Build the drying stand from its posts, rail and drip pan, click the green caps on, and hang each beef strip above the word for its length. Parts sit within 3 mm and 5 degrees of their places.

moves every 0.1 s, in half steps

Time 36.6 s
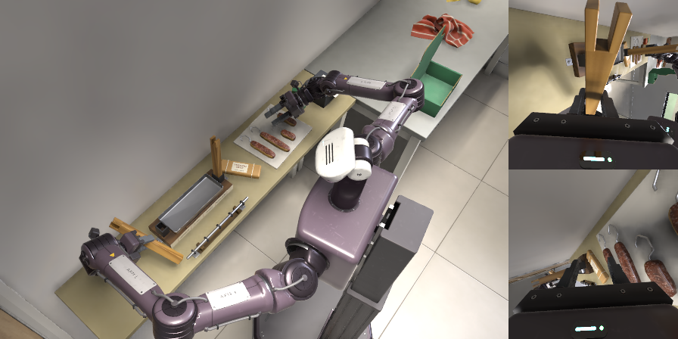C556 R524833532419550470549586512054e634766501 L427818397545569557561430536027e463749317

R530512536485530487500 L505480522520524518500
R528510535485532489500 L507482521520526518500
R525506529486528493500 L506482519520524516500
R516502517491518496500 L503488512512514510500
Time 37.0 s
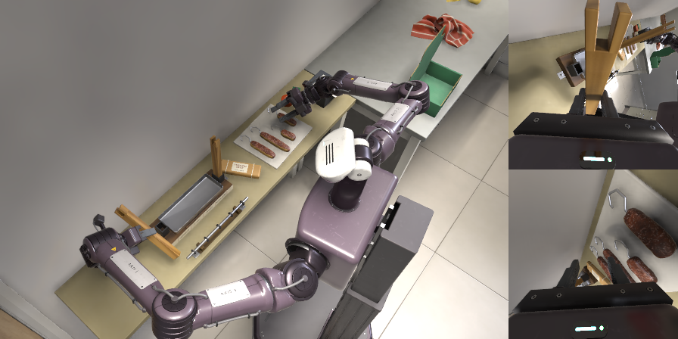C556 R530835540418554482556582490054e637766498 L428814402547566558575435513027e462748319

L501494504
hold
hold
hold
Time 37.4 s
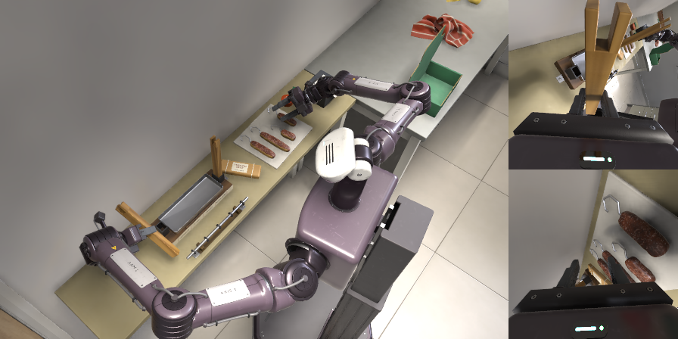C556 R530836541418555484556581486054e638766498 L427814403547566559576436510027e462748319

hold
R499498496 L501498496
L501500496
hold
hold
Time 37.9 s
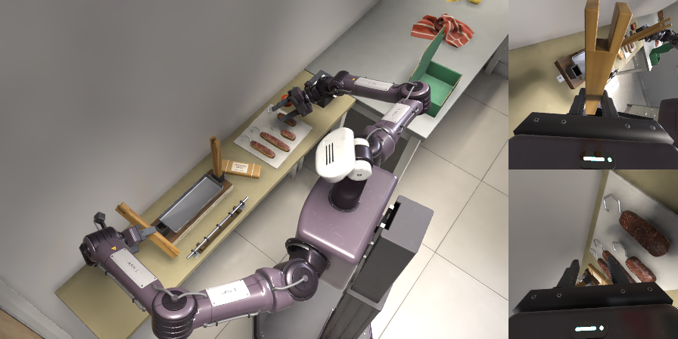C556 R530835541418555484557581487054e638766498 L427814402547566559576436511027e462748319

hold
R510500510493514497500 L504490507508510509500
R519504523487528495500 L506484517518522517500
R522504526484532493500 L507482523521524520500
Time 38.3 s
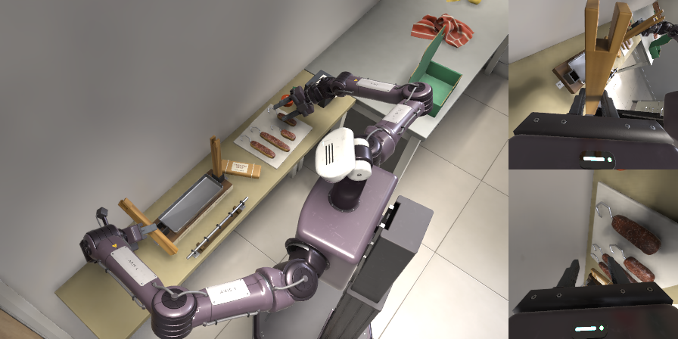C556 R533836544418556492556578474054e639765497 L428812405548565559582442497027e462747320

R521504524484532493500 L505484523520524518500
R519502523485532495500 L505484522522524518500
R517502521485534495500e512508489 L504486520523522520500
R516502519487534495500 L504488520521522520500
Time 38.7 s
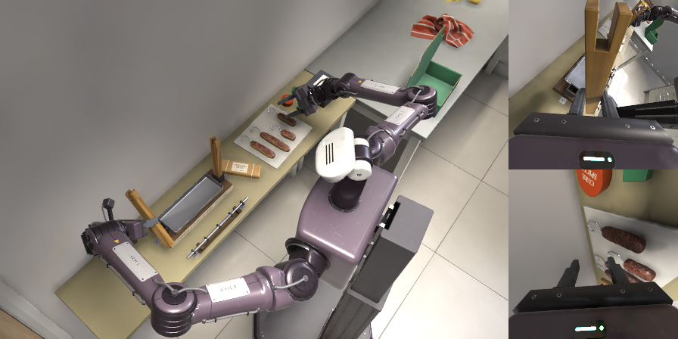C556 R536837549420559505550571451054e642766494 L429809410549562561586457474027e462746321

R518500519487534495500 L504488520521522520500
R516500517487532495500 L505488522523522520500
R516500517487532495500 L507490521522522518500
R515500515487534497500 L504490520520522518500
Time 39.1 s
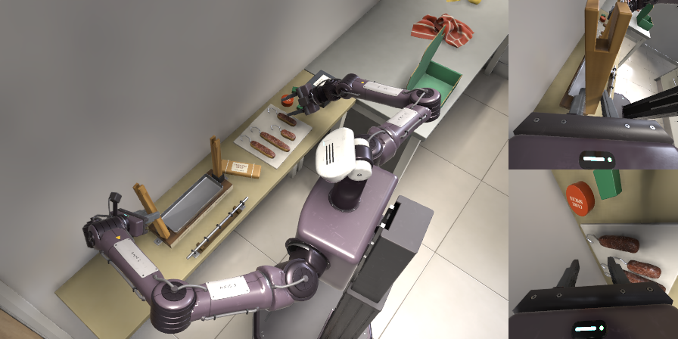C556 R540838553425564518537564432054e644766491 L430807416551560562585476453027e461746323

R514500516487534497500 L504490520521522520500
R514500516487534497500 L506490519523522520500
R515500513487534497500 L506494517520520518500
R517500513485534495500 L503504512515514513500
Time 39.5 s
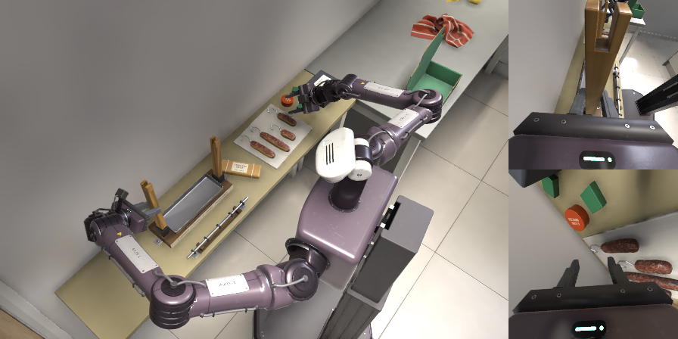C556 R543838557433568530519555419054e645766490 L430806420552558563578496438027e461746325

R515500513485534495500e493506506 L502512508510510508500
R513500514487532497500e493510508 L503510503
R515500513487532497500
R517500513487534497500
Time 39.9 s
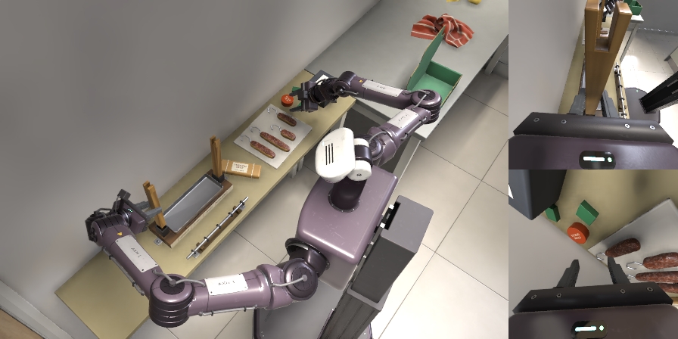C556 R546839561444574538499545411054e645768491 L431808421553557563577500436027e460747327

R517500513487534497500
R517500511487534495500
R517500513487534495500
R517500513487534495500
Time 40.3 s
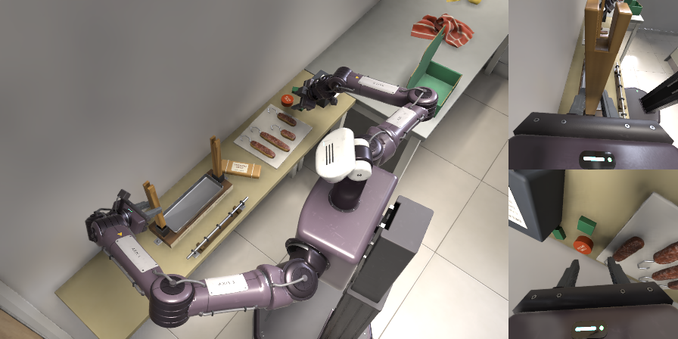C556 R550840564457580543476536410054e642768494 L431808421553557563577500436027e460747327

R517500513487534497500
R517500513487532497500
R519502512487532497500
R519504512487532497500
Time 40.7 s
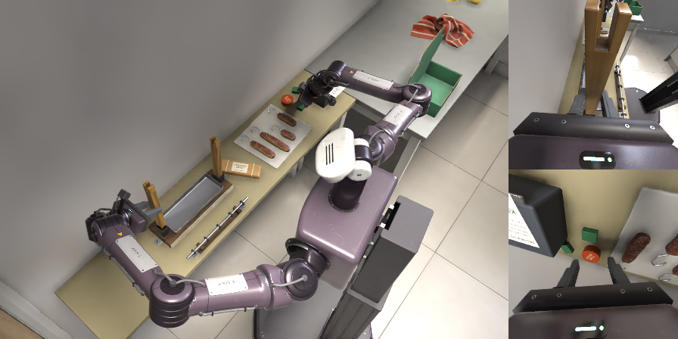C556 R554840567470585544455528415054e638768498 L431808421553557563577499436027e460747327

R519508512489528496500
R514518509493520495500
R512526508495512497500
R507518505
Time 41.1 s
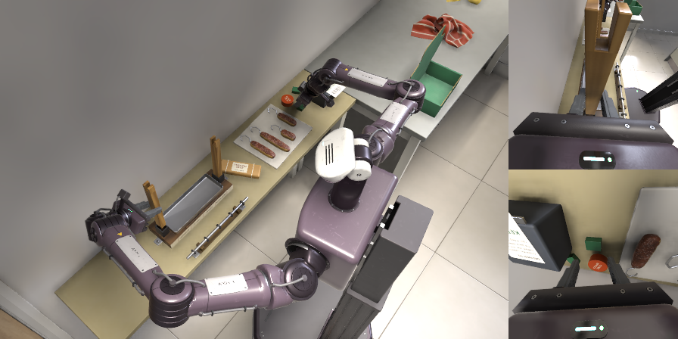C556 R557845570478588542444524421054e634767501 L430808421553557563577499436027e460747326

R502506500
hold
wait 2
L499500496
L501506494
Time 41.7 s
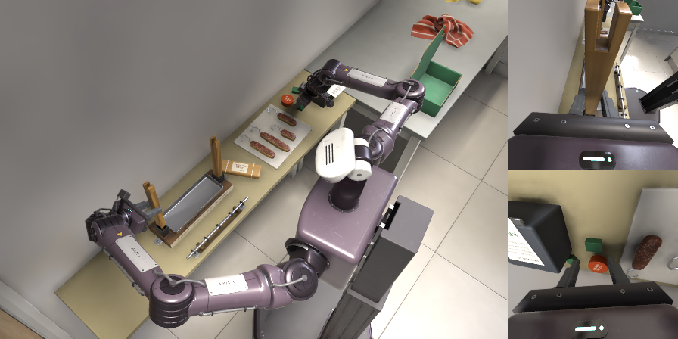C556 R557845570478588542444524421054e634767501 L430808421553557563577499436027e460747326

L501508494
L501508494
L501510496
L502510498
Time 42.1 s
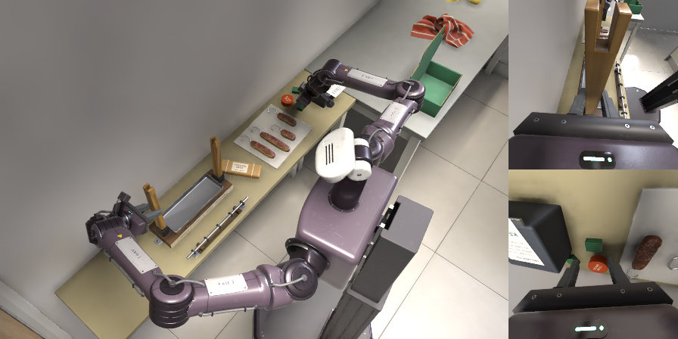C556 R557845570478588542444524421054e634767501 L430810421553557563577499436027e460748326

L502510498
L502510498
L502510498
L501510496
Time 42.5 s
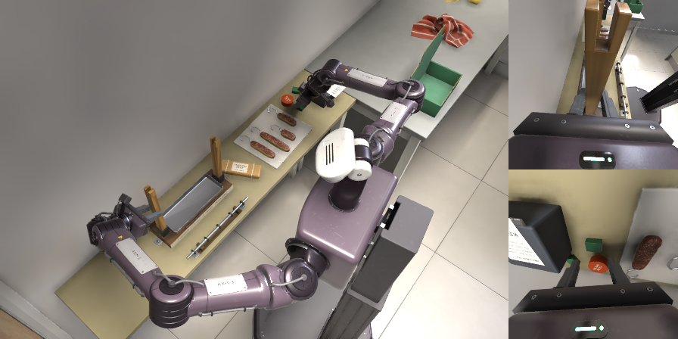C556 R557845570478588542444524421054e634767501 L430813421553557563577500436027e460749327

L502512498500502500500
L502516498
L502516498
L502516498
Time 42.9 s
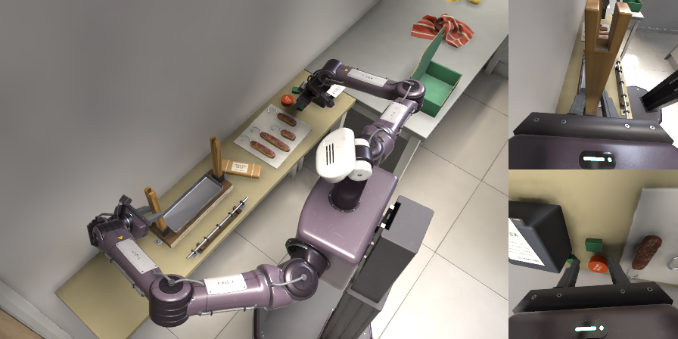C556 R557845570478588542444524421054e634767501 L430815421553557562576500435027e459750328

L502516498
L502516498
L502516498
L502516498
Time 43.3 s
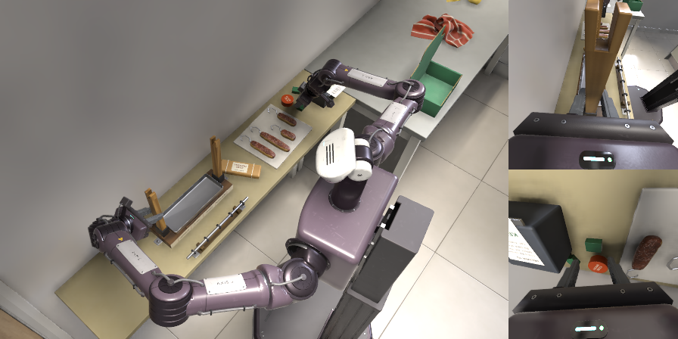C556 R557845570478588542444524421054e634767501 L430817421554557562576500435027e459751328

L502516498
L502516498
L502516498
L502516498
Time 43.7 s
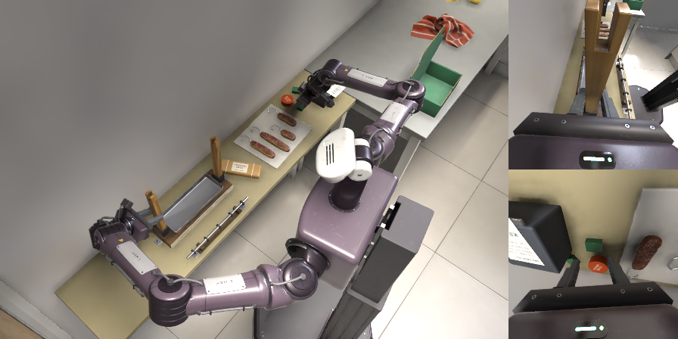C556 R557845570478588542444524421054e634767501 L430820421554557562576500435027e459752328

L502516498
L502516498
L502516498
L501518496
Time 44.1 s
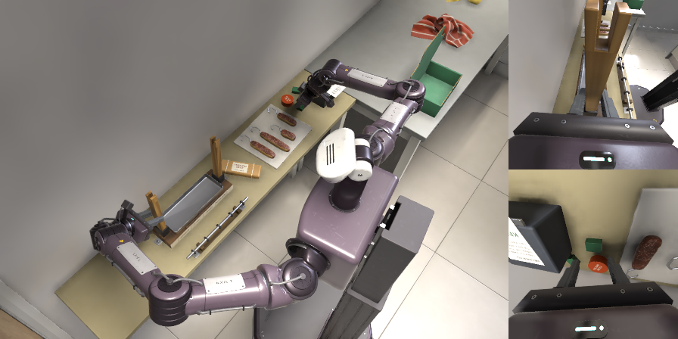C556 R557845570478588542444524421054e634767501 L430821421554557562576500435027e458753329

L501524496
L501528496
L501534496
L498500498500500500500
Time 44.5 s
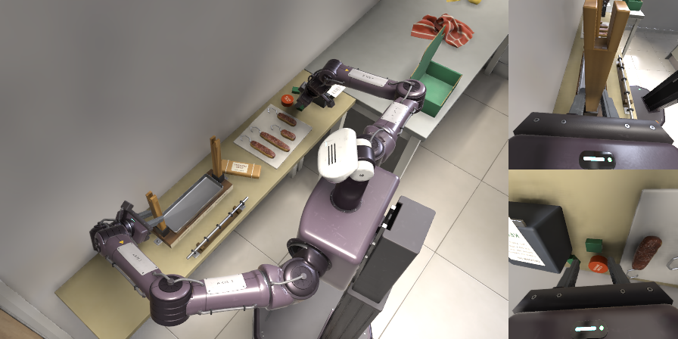C556 R557845570478588542444524421054e633767502 L430821421554555563576501435028e458754329

L499500496496498501500
hold
L501500496
hold
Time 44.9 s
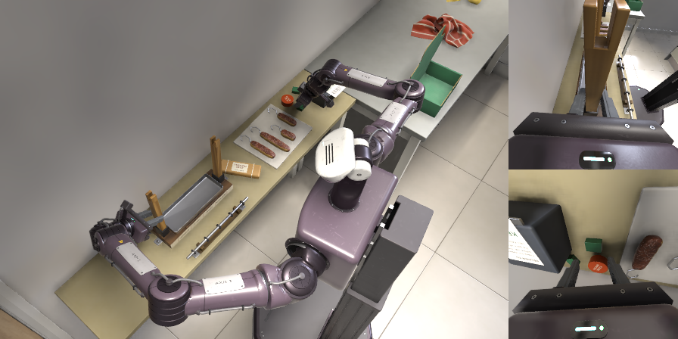C556 R557845570478588542444524421054e634767501 L430821421554556563576500435027e458753329

hold
hold
L499500494
L498502492500500500517
hold
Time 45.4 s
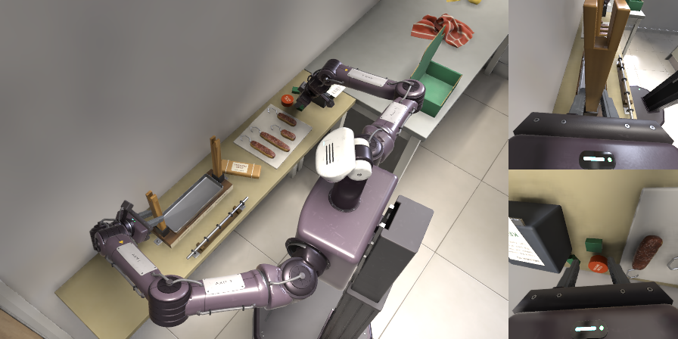C556 R557845570478588542444524421054e634767501 L430821421554556563576500435027e458753328

L499502494500500500500
hold
L501498496
hold
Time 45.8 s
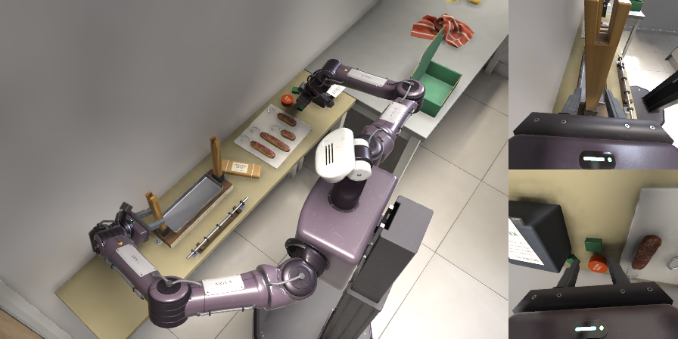C556 R556845570478588542444524421054e634767501 L430822420554555563576500435044e458753328

L501496496
L491486486
L484478471
L499484459495498505500
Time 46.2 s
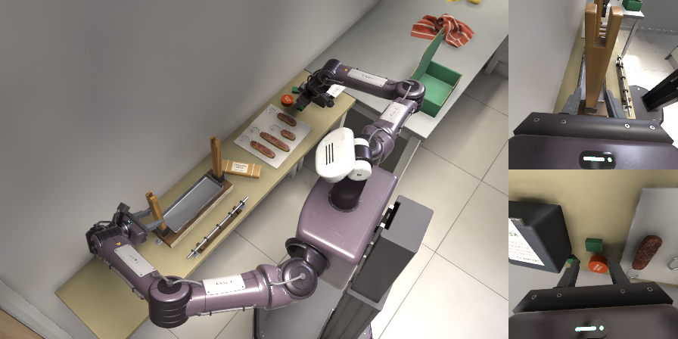C556 R557845570478588542444524421054e634767501 L428819417554556563576500435044e459752327

L527498455488500511484e515472466
L560512463483500514500e518484459
L581526479479500517500e515504456
L591532493477500519500e511518465
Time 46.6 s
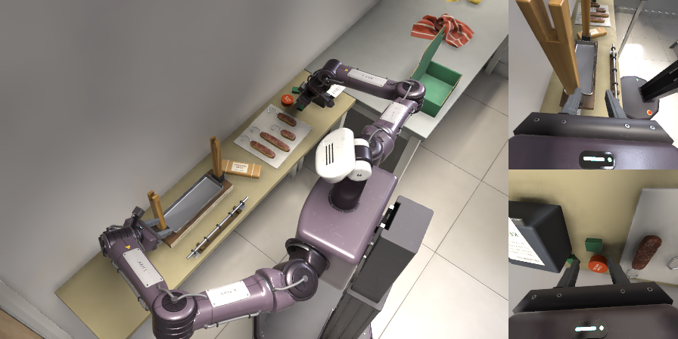C556 R557845570478588542444524421054e634767501 L437821410545569558578502437047e463749316

L608538506476506513500
L615540522476508513500
L594528529479504517500
L582534532477502517500
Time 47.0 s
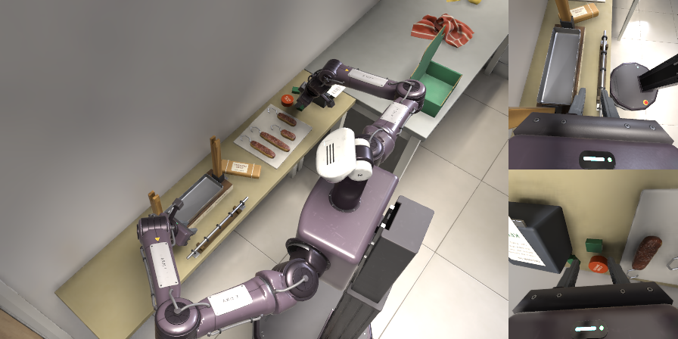C556 R557845570478588542444524421054e634767501 L459829414536582544577501436028e464750315

L572540532477500517500
L560548530477500519500
L547550529479500519500
L529546520486500511500
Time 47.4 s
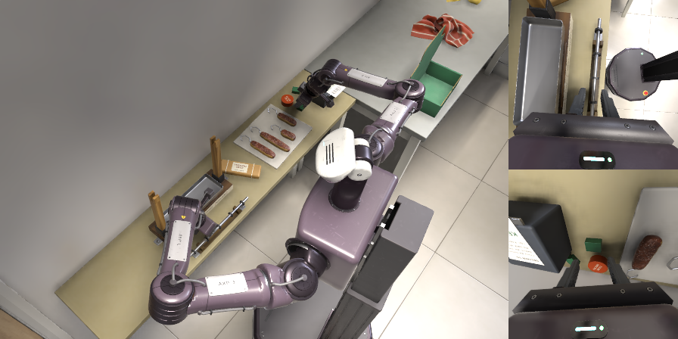C556 R556845570478588542444524421054e634767501 L472839421523593528577500436028e459747330

L514540507493500506500
L502524500
L499508496
hold
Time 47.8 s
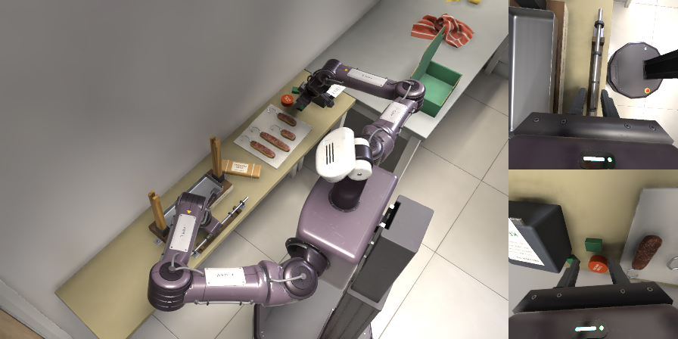C556 R556845570478588542444524421054e634767501 L473845422521594525577500436028e458748335

hold
hold
L503512497
L503526495502500498500e497508507
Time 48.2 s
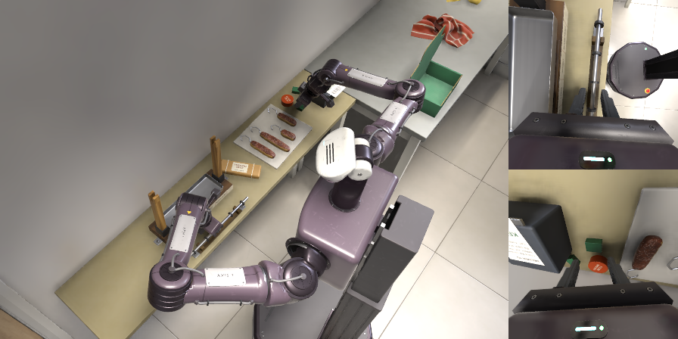C556 R557845570478588542444524421054e634767501 L474846422521594525577500436028e458749336

L503530495
L502528498502500500486
L502528498
L502524498
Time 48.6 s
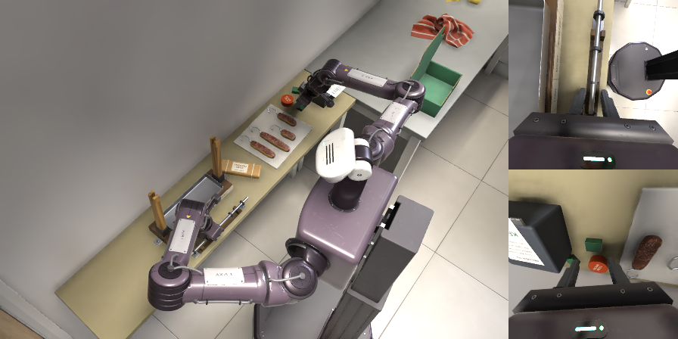C556 R557845570478588542444524421054e634768501 L474853422522594526577500436028e457752337

L500514498
hold
hold
L502498498500500500486
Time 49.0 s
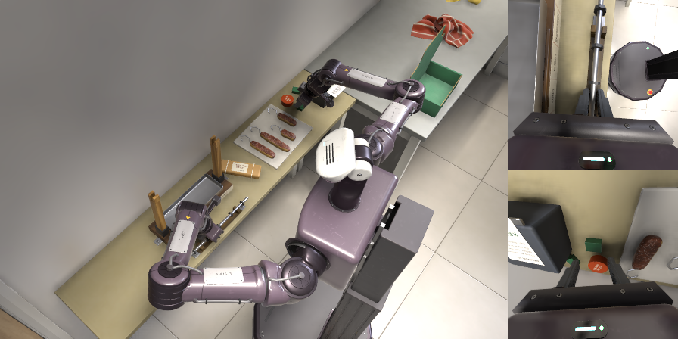C556 R557845570478588542444524421054e634768501 L474855422522594526577500436014e457753338

hold
hold
hold
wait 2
L502478498
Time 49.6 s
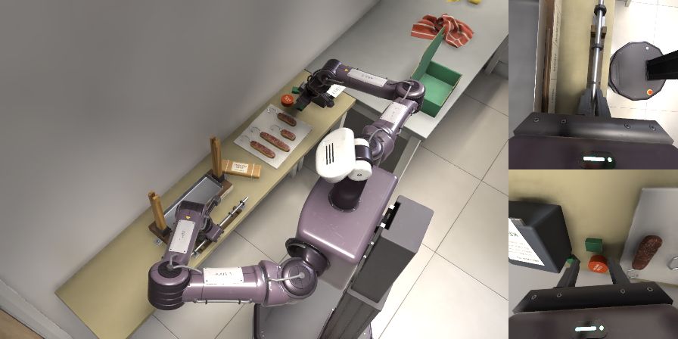C556 R557845570478588542444524421054e634768501 L474854422522594526577500436009e457753338

L500454498
L492434502
L485420505
L477412509
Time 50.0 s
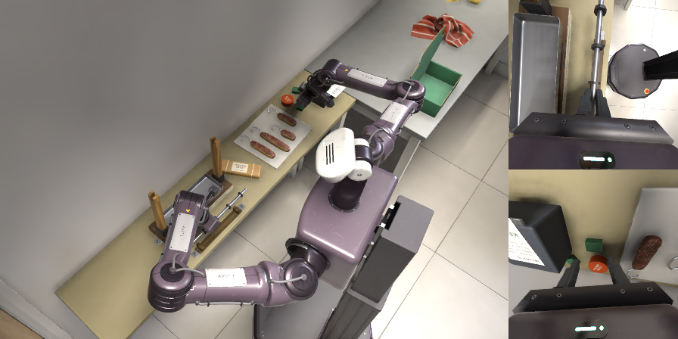C556 R557845570478588542444524421054e634768501 L472839423522594526577500436009e459747335

L474408514
L475406516e514456507
L475406516e515454511
L477404517e515458515
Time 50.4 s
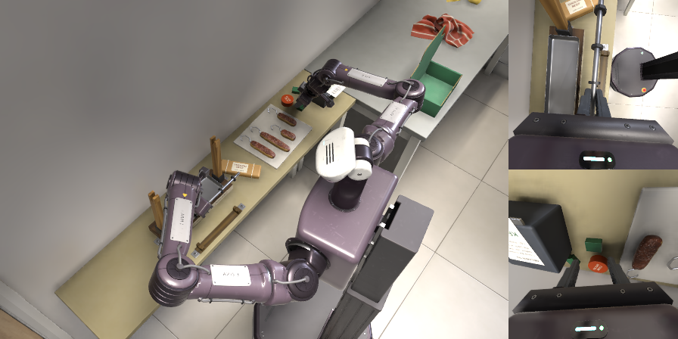C556 R557845570478588542444524421054e634767501 L466819427522594526577500436009e462738335

L479406519e516460519
L477406519
L478406521
L474408524
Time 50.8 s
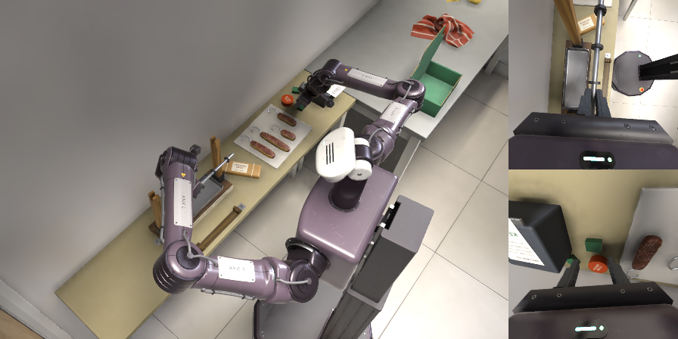C556 R557845570478588542444524421054e634767501 L461798432522594526577500436009e466729339

L469414529498500502500
L459434537
L450458543
L456488534
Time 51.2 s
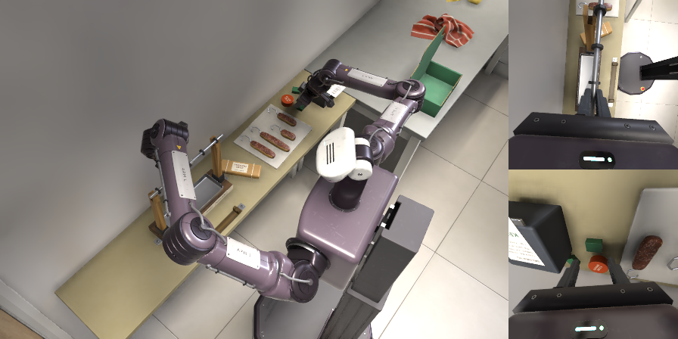C556 R557845570478588542444524421054e634767501 L451785441521594525577500436009e471721352

L472512520
L487512505
L497502497
hold
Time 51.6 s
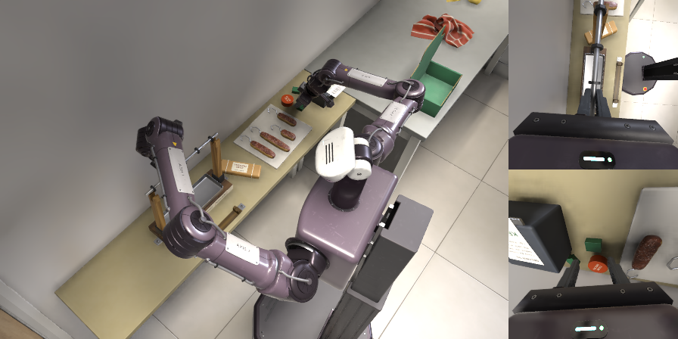C556 R556845570478588542444524421054e634767501 L449788443521594525577500436009e471722356

L502500498
hold
L502500498
R502500498
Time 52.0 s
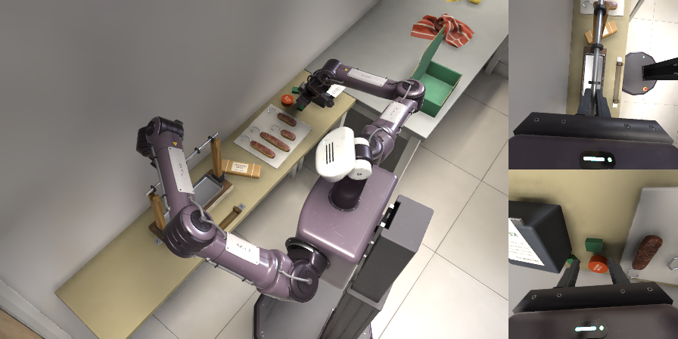C556 R556845570478588542444524421054e634767501 L449788443521594525577500436009e471722356

R504512499 L505504495502498500500
R504524501500502500500 L507512494503498497500
R505528503 L505518495
R505528503500500500487 L502522498
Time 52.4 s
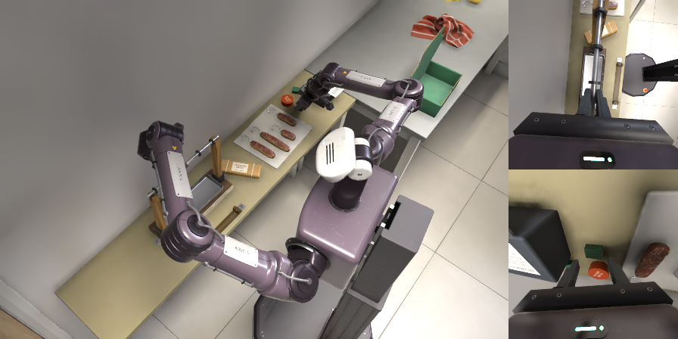C556 R557851571479588542444524421054e633767502 L449791443521594526577500436010e469724354

R505526503 L502524498
R505522503 L502524498
R502512502 L501530496
L501538496
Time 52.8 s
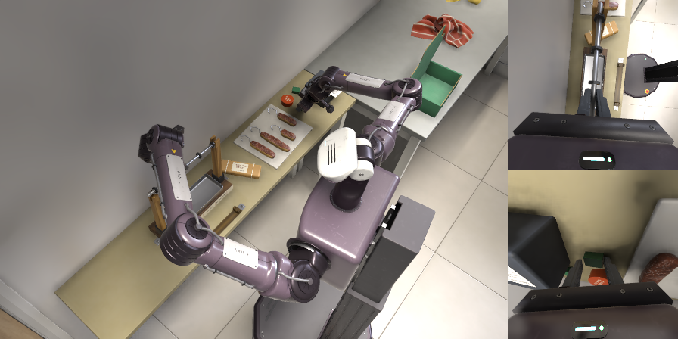C556 R558855571478588542444524421041e632767503 L450792443521594528577502436009e468725353

R498500498
L501538496
hold
R498498500500500500460 L501536496496500499517
hold
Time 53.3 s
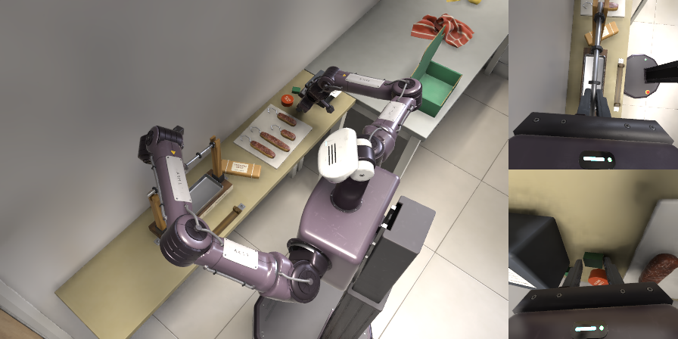C556 R558855571478588542444524421041e631767503 L450793443522593529577502436010e467726353

hold
R498498498
hold
hold
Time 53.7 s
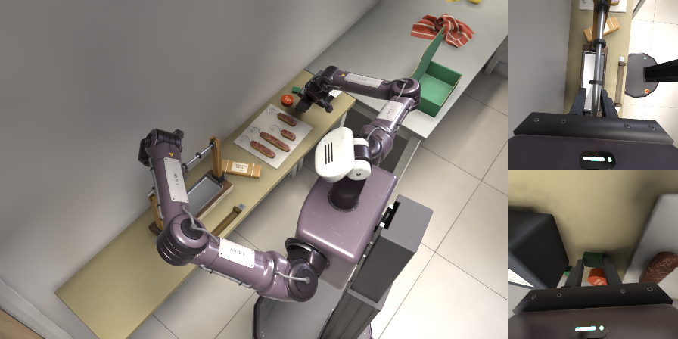C556 R557855572479588542444524421036e632767503 L449798443523594527577500436026e467728354

hold
hold
hold
hold
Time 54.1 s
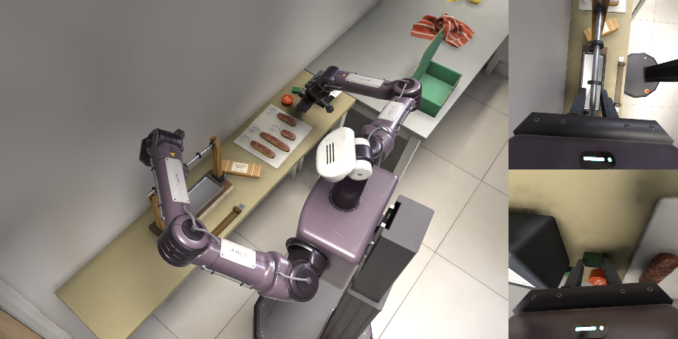C556 R558855572478588542444524421036e632767503 L450797443522594527577500436026e467727353

hold
L501498496500500500474
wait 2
L502500498
hold
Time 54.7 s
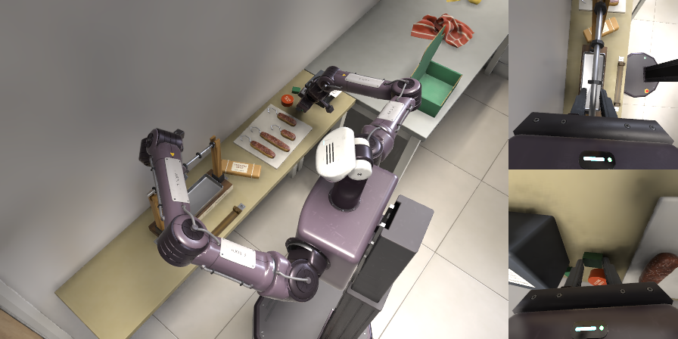C556 R558855572478588542444524421036e632767503 L449797443522594527577500436017e467727353

hold
hold
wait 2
L504498499
L506498501
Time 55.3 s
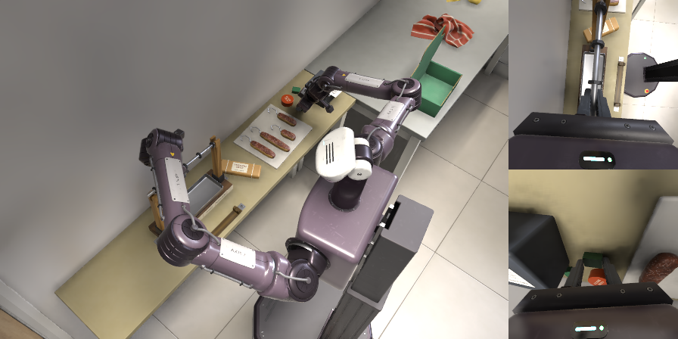C556 R558855572478588542444524421036e632767503 L450797443522594527577500436009e467727353

L504500501502500500500
L502506500503500497500
L502510498507500494500
L502514498509500494500
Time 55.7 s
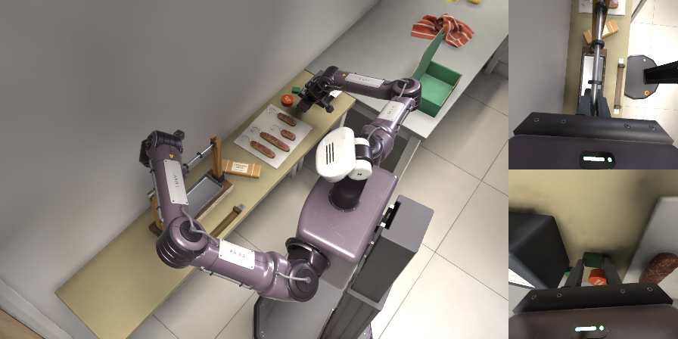C556 R558855572478588542444524421036e632767503 L450799444524593529577500436009e465729352

L499514496507500494500
L499510494507500494500
L498508492505500497500
L498504492503500497500
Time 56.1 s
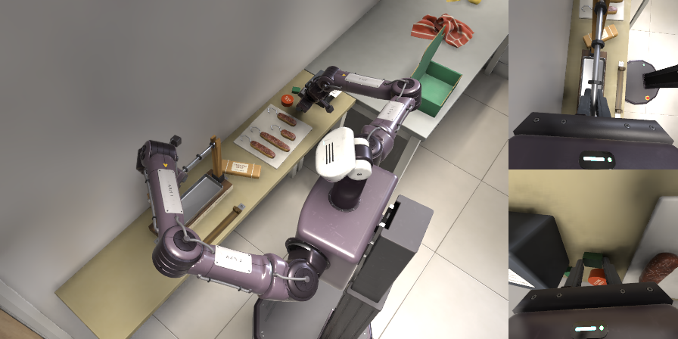C556 R558855572478588542444524421036e632767503 L450802443528590534577500436009e463733349

hold
hold
hold
L502500500
L502502502500500500517
